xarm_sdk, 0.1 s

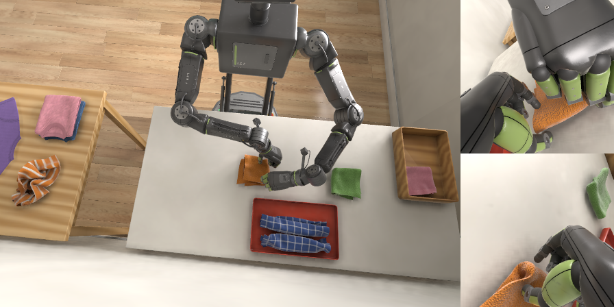R 439 112 34, 30 -19 -94, -15 96 -24, 22, tips 15 21 124, 15 73 125, 6 43 74, -10 40 66, -22 39 60. L 523 129 32, 4 -26 -97, -14 96 -26, 22, tips 15 -21 124, 15 -73 125, 6 -43 74, -10 -40 66, -21 -39 60. Base. Camera 750 -16 1125, -29 -3 -96, -12 99 0
right.set_servo_cartesian([439.4, 111.8, 34.0, -165.6, 14.7, -167.2])
right.set_gripper_position(197)
right.move_thumb(14.8, 20.8, 124.3)
right.move_index(15.0, 72.7, 125.4)
right.move_middle(6.4, 43.3, 73.9)
right.move_ring(-9.9, 40.0, 66.3)
right.move_little(-21.5, 39.3, 59.7)
left.set_servo_cartesian([523.1, 129.2, 31.9, -165.1, -0.1, -171.7])
left.set_gripper_position(197)
left.move_thumb(15.2, -20.9, 124.2)
left.move_index(15.4, -73.0, 125.1)
left.move_middle(6.2, -43.3, 74.4)
left.move_ring(-9.6, -40.2, 66.1)
left.move_little(-21.1, -38.9, 59.6)
base.move(0.0, 0.0, 0.0)

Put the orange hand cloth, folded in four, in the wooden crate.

right.set_servo_cartesian([440.5, 110.7, 31.8, -165.6, 14.7, -167.3])
right.move_thumb(14.6, 20.6, 124.7)
right.move_index(14.8, 73.1, 125.5)
right.move_middle(6.4, 43.3, 74.0)
right.move_little(-21.3, 39.3, 59.8)
left.set_servo_cartesian([523.3, 127.9, 29.1, -165.1, -0.1, -171.7])
left.set_gripper_position(200)
left.move_thumb(15.3, -20.6, 124.3)
left.move_index(15.3, -73.2, 125.1)
left.move_middle(6.1, -43.5, 74.8)
left.move_ring(-9.7, -40.1, 66.8)
left.move_little(-20.5, -38.9, 59.2)
base.move(0.1, -0.1, 0.0)
